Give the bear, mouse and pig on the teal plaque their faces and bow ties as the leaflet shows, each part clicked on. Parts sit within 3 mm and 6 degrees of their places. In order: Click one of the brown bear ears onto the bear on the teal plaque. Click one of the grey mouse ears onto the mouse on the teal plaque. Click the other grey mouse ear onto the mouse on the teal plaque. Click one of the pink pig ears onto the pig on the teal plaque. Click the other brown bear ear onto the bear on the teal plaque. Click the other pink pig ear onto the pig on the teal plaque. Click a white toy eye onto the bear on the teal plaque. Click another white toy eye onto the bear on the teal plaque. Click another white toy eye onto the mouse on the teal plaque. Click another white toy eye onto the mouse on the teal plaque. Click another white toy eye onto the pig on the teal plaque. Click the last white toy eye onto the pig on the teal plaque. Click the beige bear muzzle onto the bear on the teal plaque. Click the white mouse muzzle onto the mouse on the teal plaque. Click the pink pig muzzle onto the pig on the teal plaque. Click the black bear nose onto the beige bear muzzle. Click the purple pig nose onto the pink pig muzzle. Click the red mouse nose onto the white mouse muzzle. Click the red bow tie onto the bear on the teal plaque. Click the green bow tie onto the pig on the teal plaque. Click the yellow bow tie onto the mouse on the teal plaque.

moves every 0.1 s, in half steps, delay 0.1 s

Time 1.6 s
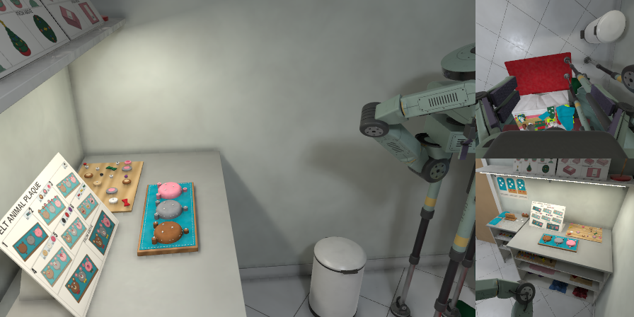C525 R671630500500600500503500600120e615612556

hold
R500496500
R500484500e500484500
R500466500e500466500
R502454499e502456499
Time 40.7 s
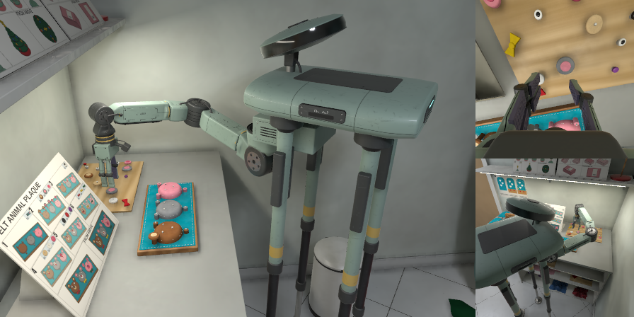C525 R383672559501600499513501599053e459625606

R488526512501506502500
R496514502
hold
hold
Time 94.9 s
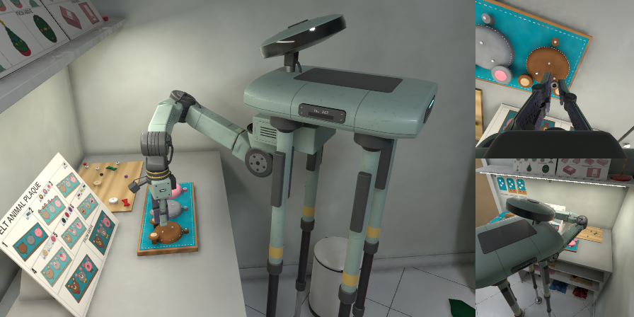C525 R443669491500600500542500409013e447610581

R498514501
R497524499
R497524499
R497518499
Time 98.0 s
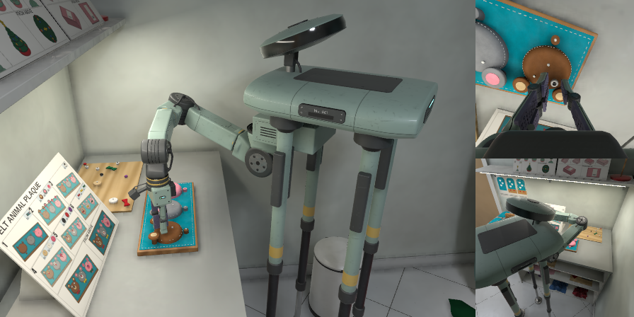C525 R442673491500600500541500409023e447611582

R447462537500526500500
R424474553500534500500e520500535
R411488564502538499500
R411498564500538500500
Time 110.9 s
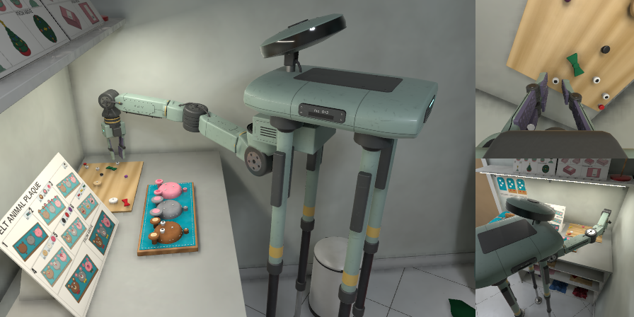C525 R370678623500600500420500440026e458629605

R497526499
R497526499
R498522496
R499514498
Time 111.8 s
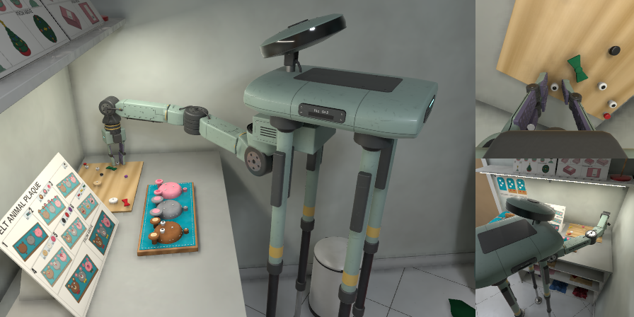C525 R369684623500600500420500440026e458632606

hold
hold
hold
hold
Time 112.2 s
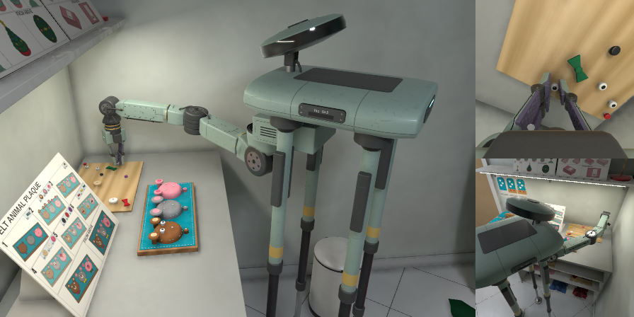C525 R369684623500600500420500440014e458632606

hold
hold
hold
hold
R500488500
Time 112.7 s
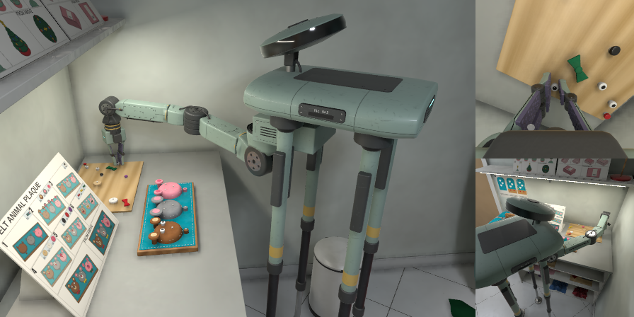C525 R369684623500600500420500440014e458632606

R501472497500498500500
R505448493500490500500
R514432482500482500500
R529426459500474500500
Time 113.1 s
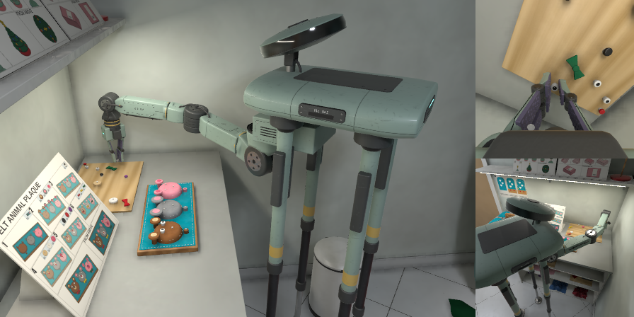C525 R370679622500600500422500438014e458629606

R546436435499468498500
R559456420499468498500
R562474414497468499500
R563490411496468497500e542500531
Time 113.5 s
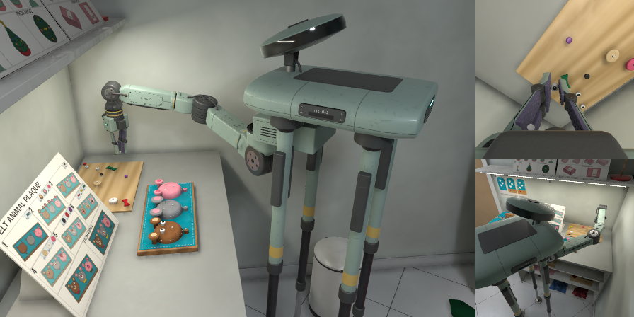C525 R379665609499600501437501422014e468622613

R566496407496466497500e536510527
R566500407499466498500e534490519
R564500408499468498500e532470511
R566502407496468497500
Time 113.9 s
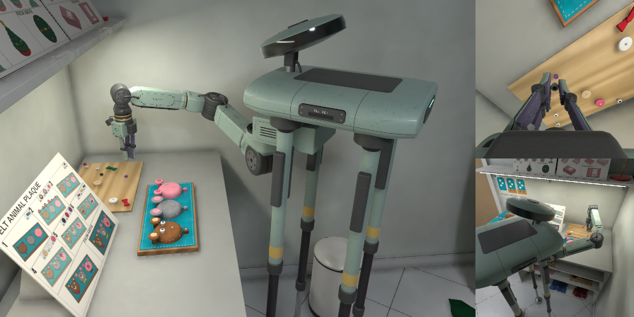C525 R393663590499600501458501409014e477621619

R566502407496466497500
R564502408497466499500
R563500406499468498500
R565500406499468498500
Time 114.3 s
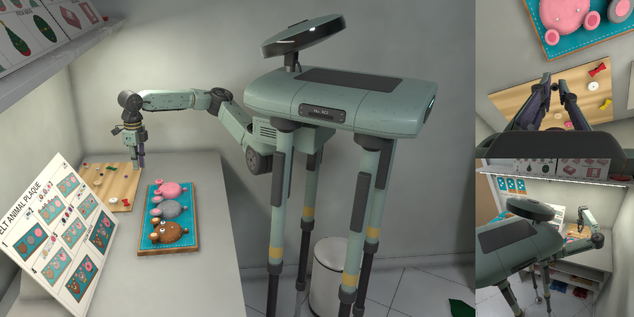C525 R407664570499600501482500402014e481617620

R565500406499466498500
R564500408497468499500
R565500406496468497500
R564504408499468498500
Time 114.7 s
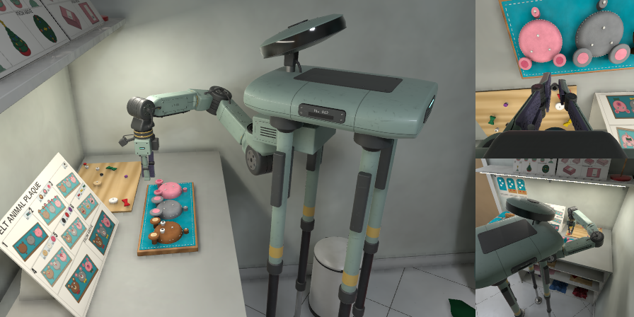C525 R421664549499600501507501400014e478616618

R564508408499466498500e460500473
R559514415499470498500e457506472
R547518432497476499500
R531522454497482499500
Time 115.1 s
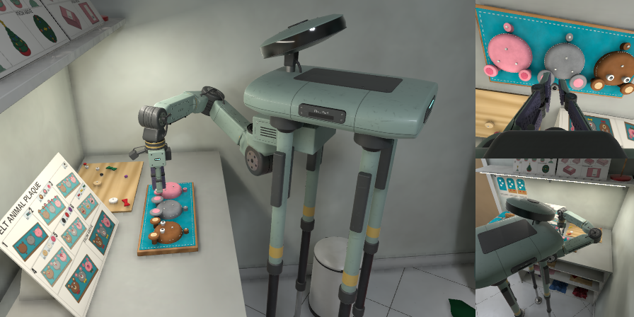C525 R436666529500600501532501405014e469615611

R515520477499488498500
R505512491
R501504497
hold
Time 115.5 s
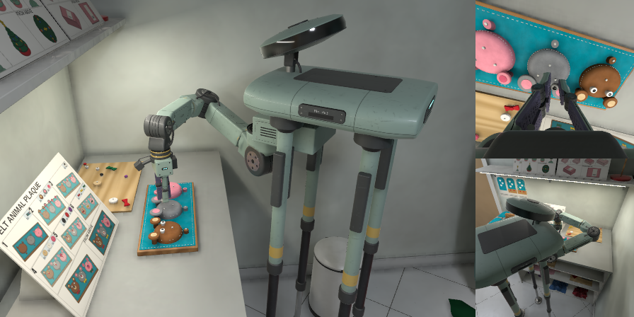C525 R439669524500600500539500408014e466616609

hold
R500512500
R499524498
R499526498
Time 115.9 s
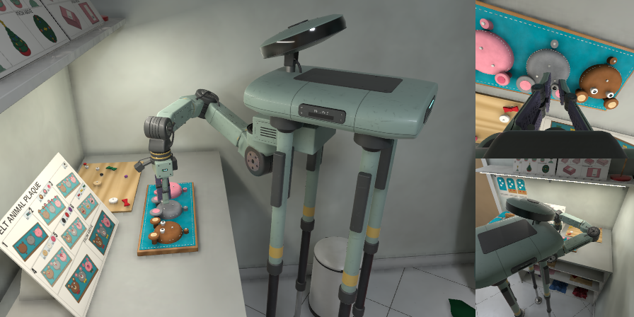C525 R439671524500600500539500408014e466616610

R500520500
R500514500
R500512500
R500514500
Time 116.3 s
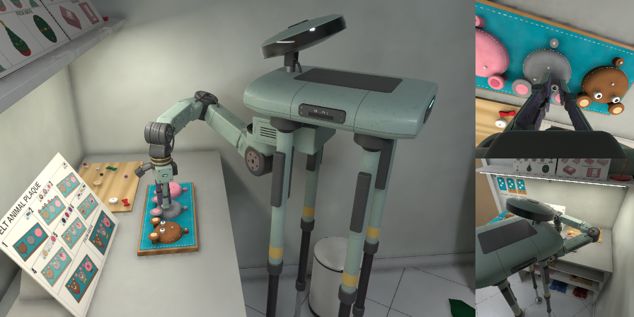C525 R439675524500600500539500408014e466618610

R500516500
R500518500
R500524500
hold
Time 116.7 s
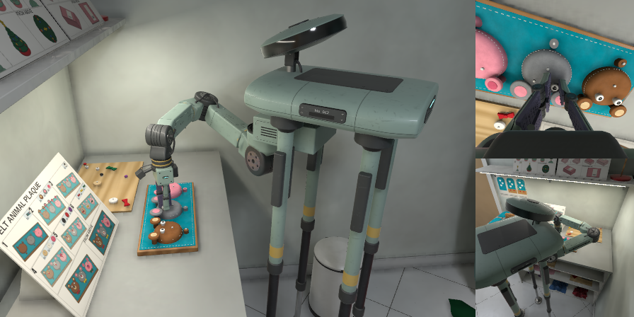C525 R439676524499600500539500408014e465619610

hold
R500512500
R500500500
R500498500
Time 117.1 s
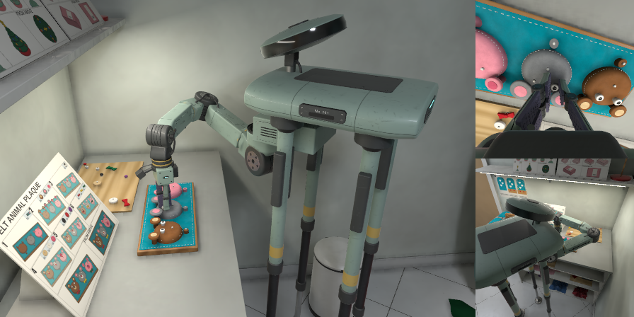C525 R439676524500600500539500408014e466619610

hold
hold
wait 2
R500498500498500501510
R500500500498500501508
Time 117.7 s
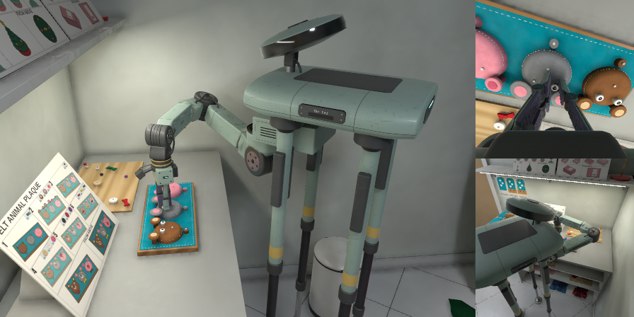C525 R439676524500600500539500408014e465619610

R500500500500500500500
hold
hold
R500498500
R500488500
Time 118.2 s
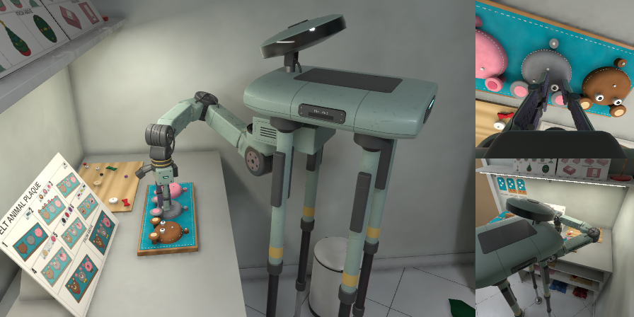C525 R439676524500600500539500408022e466619610

R497474504500500500503
R485460514499500503500
R469454531
R448462553497498504500
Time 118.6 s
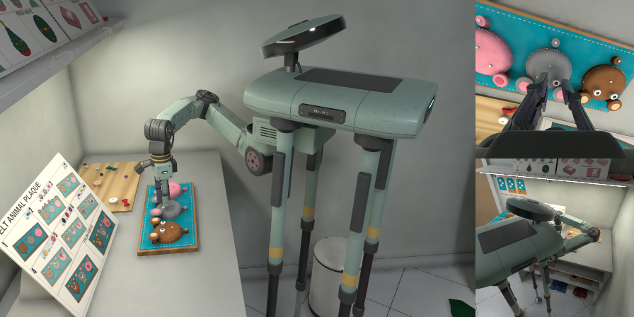C525 R438671525499600500539500408025e467617611

R430476570498498505500e528520529
R421490579498500505500
R418498578498500505500
R418502578499500507500
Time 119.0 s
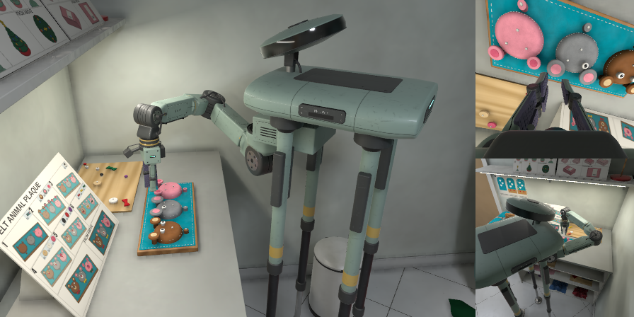C525 R422665541496600497539499408025e474621617

R421506579497498508500
R421506579497498508500
R417504581499500507500
R418504578499500507500
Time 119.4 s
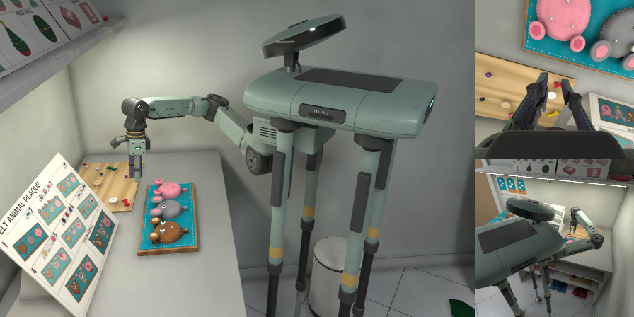C525 R406665556492600495540499408025e476624619

R418504578499500507500
R416506579500500509500
R418506578498498510500
R418506578497498508500
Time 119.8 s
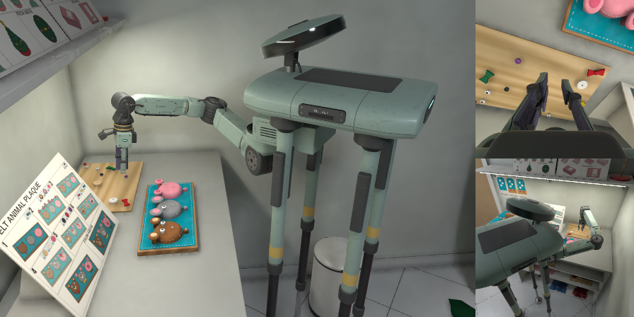C525 R389666573488599494540499408025e474626619

R420504577499500507500
R416506579500500509500
R417508577500500509500
R416512579499500507500
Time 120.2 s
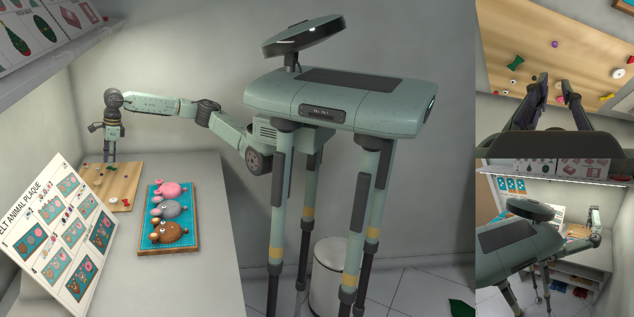C525 R372667590483598491541499409025e468628615

R420518573499500507500
R431528563500500509500
R444536550500500509500
R466534530
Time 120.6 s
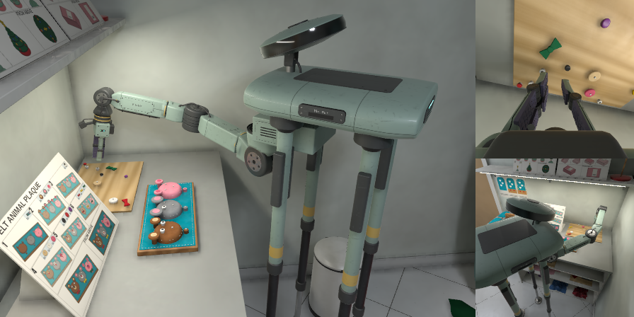C525 R355671606479597489542499409025e456630604

R484526512
R493514504
hold
hold
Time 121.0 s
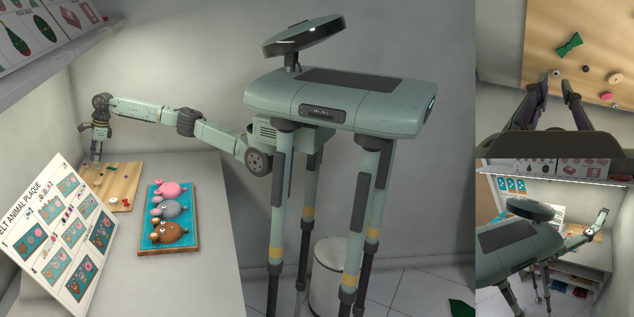C525 R351677611477597489542500409025e452633600

hold
R499510498
R500522496
R500528496
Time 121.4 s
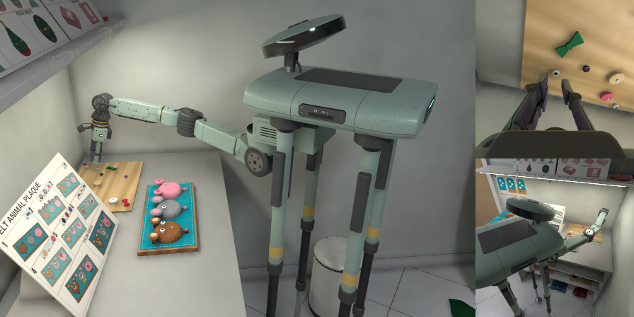C525 R351677610477597489542500409025e453633600

R501526497
R502520499
R501514502
R500508500
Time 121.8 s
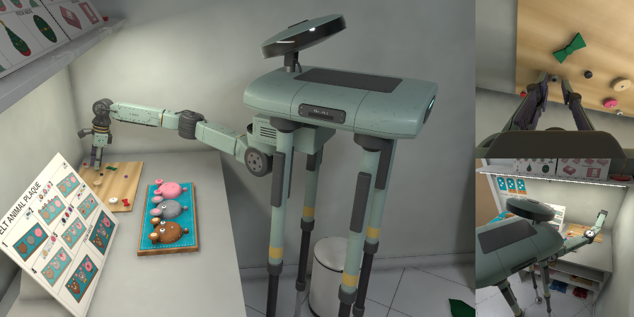C525 R351683610477597489542500409025e454636602

hold
R500500500
R500498500500500500482
hold
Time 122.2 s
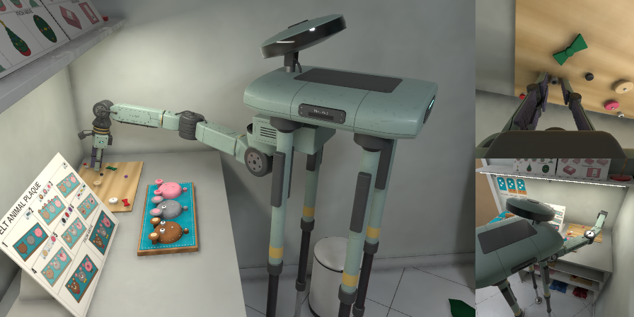C525 R351684610477597489542500409025e454636602

R500500500
hold
hold
hold
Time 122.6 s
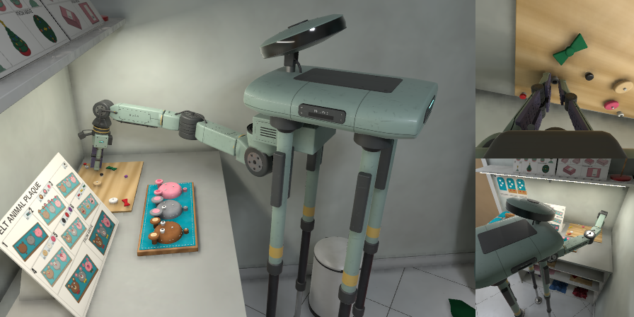C525 R351684610477597489542500409014e454636602

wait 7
R501502502
hold
hold
R500488500
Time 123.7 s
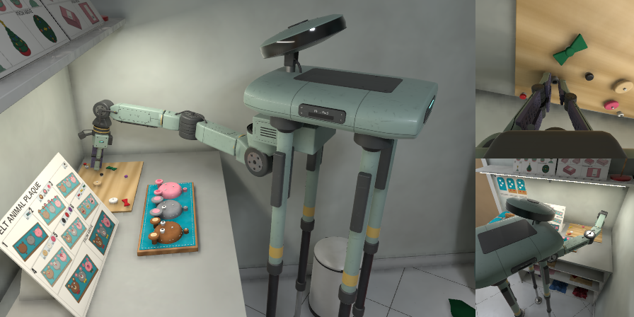C525 R351684610477597489542500409013e454636602

R500470500500496500500
R503454496500484500500
R509450491500472500500
R516448483500464500500
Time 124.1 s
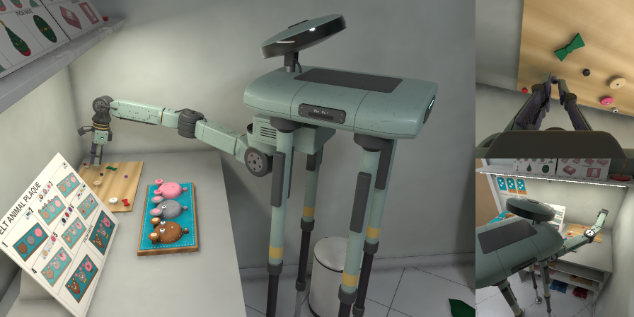C525 R351678610477597488546500411013e453634601

R526452476500462500500
R535460467500462500500
R542470464499462498500
R543478461497462499500
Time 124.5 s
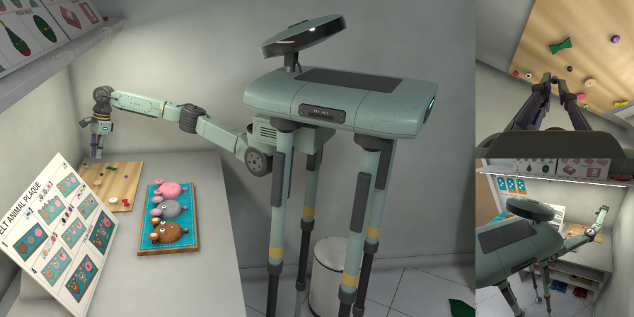C525 R357668605481597483569501427013e456629603

R544484458497460499500
R546490457499460498500
R549494456499460498500e522514522
R549498456499460498500
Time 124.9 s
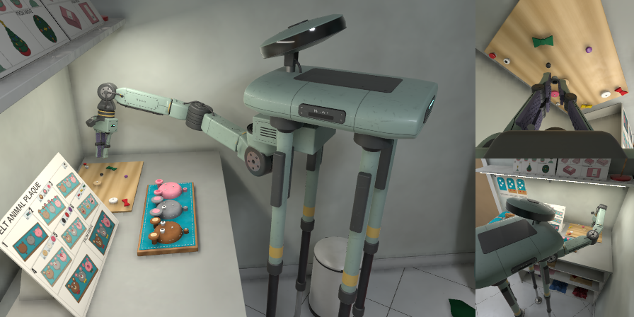C525 R366664596487597478587501450013e462629609

R548500456499460498500
R547500459499462498500
R548500456497462499500
R548500456499462498500
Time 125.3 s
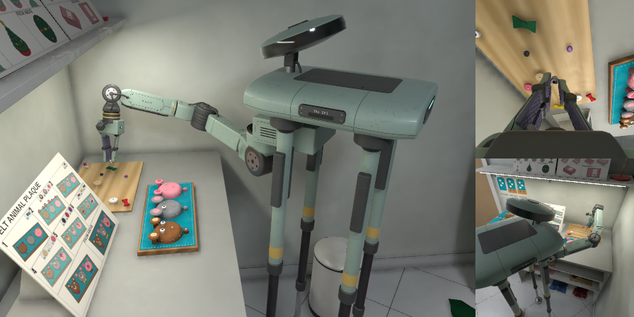C525 R378664586494597475598501481013e467632614

R548500456499460498500e516486510
R547502459499460498500e516482510
R549500458499460498500e515482508
R548500456499462498500e514480506
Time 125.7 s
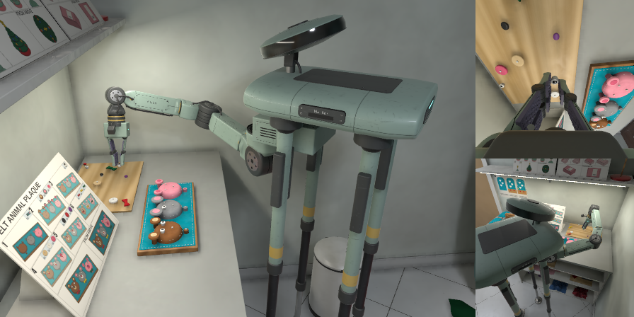C525 R388664576502597475599501511013e471629617

R546500457499462498500e511482504
R546500457499460498500e510476502
R546500457499462498500e510478502
R547500459497462499500e505490502
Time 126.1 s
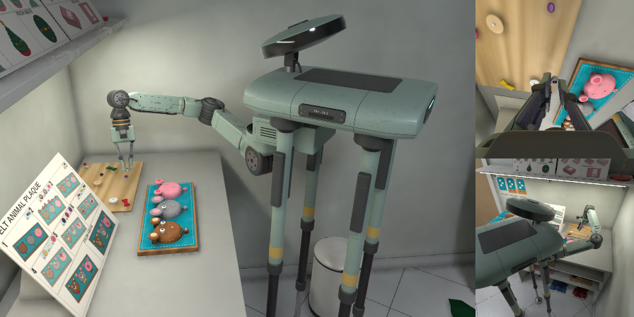C525 R399664567510597477592500539013e473624617

R547500459497462499500e503496501
R547500459500462500500e506482499
R547500459500462500500e504474496
R549500458499462498500
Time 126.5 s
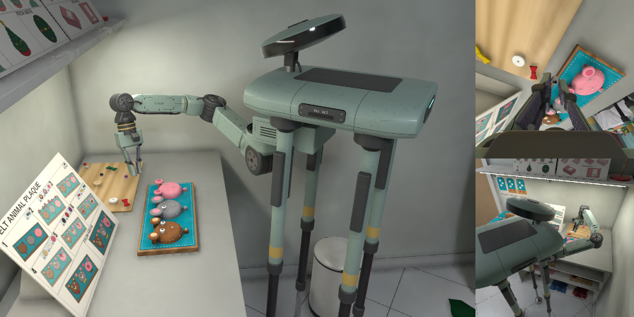C525 R408664559515597480579500561013e474623618

R548500456499460498500
R546500457500460500500
R545500460500462500500
R545502460499462498500e491490491
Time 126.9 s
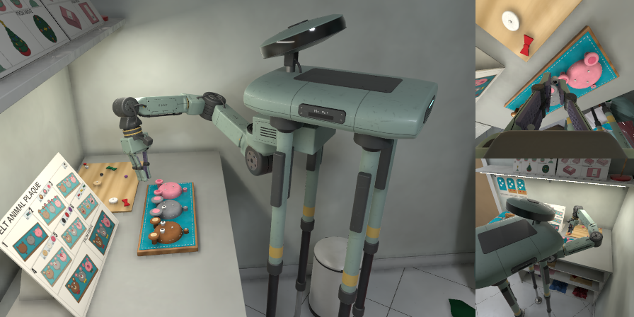C525 R419664549521597486555500584013e472621616

R546504457499462498500e496470488
R546504457500464500500e493474486
R547506459500462500500e487490487
R542512464499462498500e480506487
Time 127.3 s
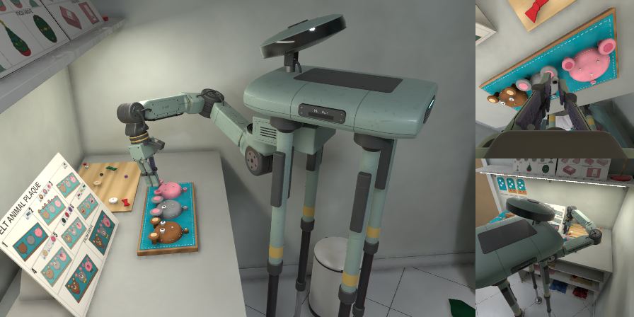C525 R429665539524597493529500596013e470617613

R537516466499466498500
R526516476500476500500
R513514489500486500500
R505508497499492498500
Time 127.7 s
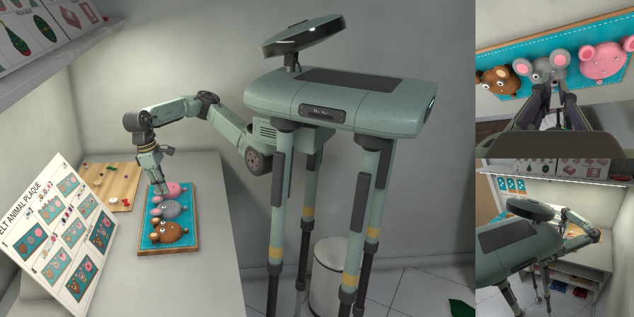C525 R436668533525597499507500600013e467619611

hold
hold
hold
hold
R500512500
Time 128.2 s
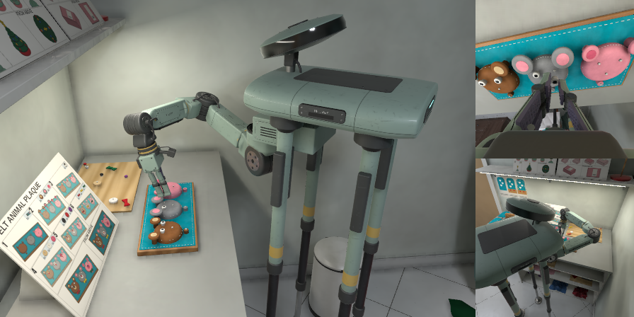C525 R437668533526597499504500600013e467619611

R502524499
R502526499
R500520500
R500514500
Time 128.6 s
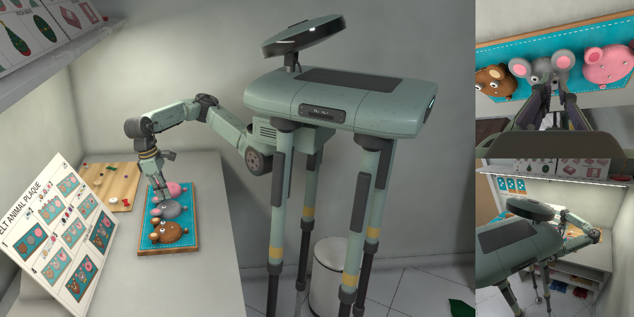C525 R437672533526597499505500600013e466621611

R500512500
R500514500
R500516500
R502518499
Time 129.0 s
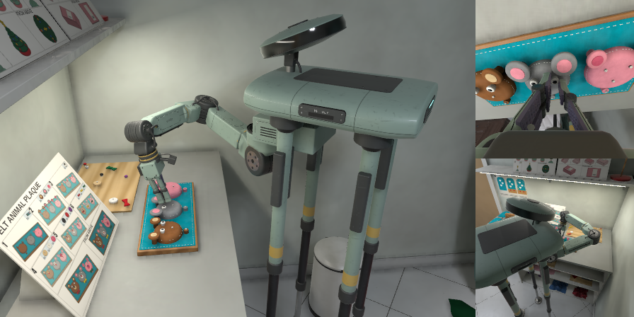C525 R437675533526597499505500600013e466623612

R504524500
R504526500
hold
R504526500499500498500
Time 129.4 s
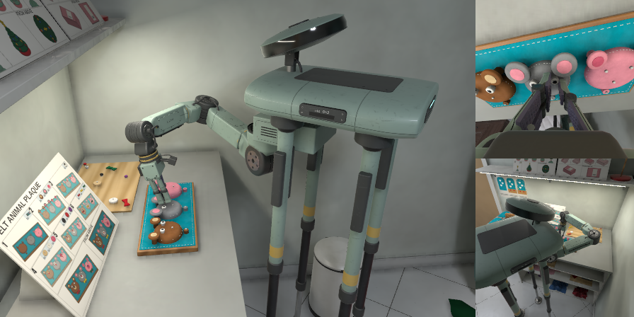C525 R437676533525597499505500600013e466623612

hold
R504524500
R503512501
R500500500
R500498500
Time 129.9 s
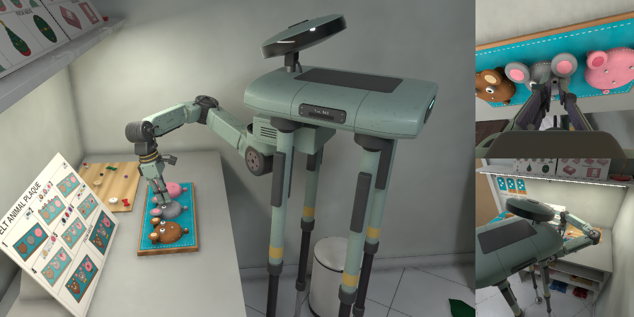C525 R437676533525597499505500600013e466623612

hold
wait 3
R500500500500500500510
R500500500500500500509
hold
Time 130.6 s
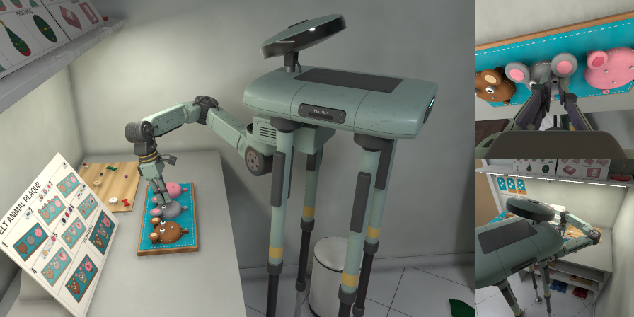C525 R437675533526597499505500600015e466623612

R500502500
hold
R500498500
R500486500
